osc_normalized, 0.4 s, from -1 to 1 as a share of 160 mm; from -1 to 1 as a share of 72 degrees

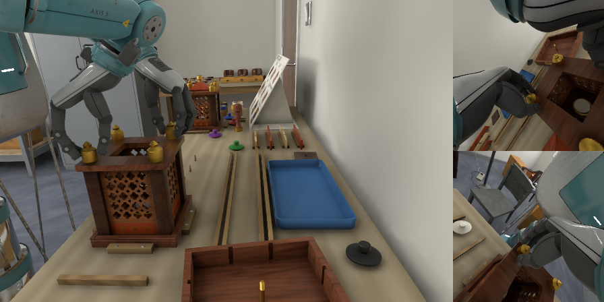R 318 -51 1002, 0 0 -100, -99 -16 0, 24, tips 15 27 124, 24 66 126, 7 66 126. L 429 62 1000, 0 0 -100, -93 36 0, 25, tips 15 -27 124, 24 -67 125, 6 -66 125. Base. Camera 590 -494 1153, -9 94 -34, 100 8 -5

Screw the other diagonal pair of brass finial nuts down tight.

[0.001, -0.004, -0.006, -0.002, -0.001, -0.342, 0.92, 0.002, 0.039, -0.011, -0.007, -0.023, -0.007, -0.003, -0.024, -0.011, -0.002, 0.000, -0.006, 0.005, 0.004, -0.344, 0.91, 0.004, -0.037, -0.008, -0.002, 0.022, -0.008, 0.000, 0.018, -0.011, 0.000, 0.000, 0.000]
